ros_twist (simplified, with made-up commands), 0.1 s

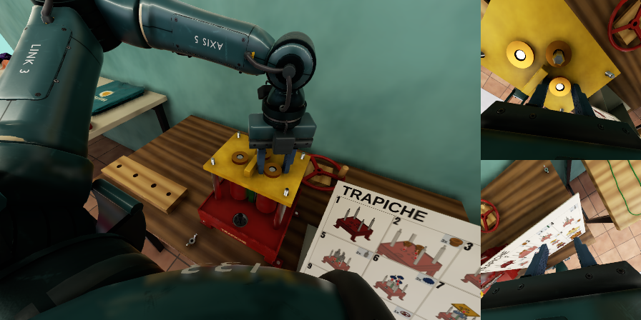R 333 -343 351, 24 -8 -97, -34 -94 0, 50. L 370 107 262, 2 -1 -100, 50 -87 2, 44. Base. Head 29 44. Camera 101 40 539, 63 35 -69, 49 -87 0

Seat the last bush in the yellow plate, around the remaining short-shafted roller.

right_twist: {linear: {x: 0.000, y: 0.000, z: 0.000}, angular: {x: 0.00, y: 0.00, z: 0.00}}
right_gripper: {position: 0.050}
left_twist: {linear: {x: 0.000, y: 0.000, z: 0.000}, angular: {x: 0.00, y: 0.00, z: 0.00}}
left_gripper: {position: 0.050}
cmd_vel: {linear: {x: 0.000, y: 0.000}, angular: {z: 0.00}}
head: {pan: 0.00, tilt: 0.00}
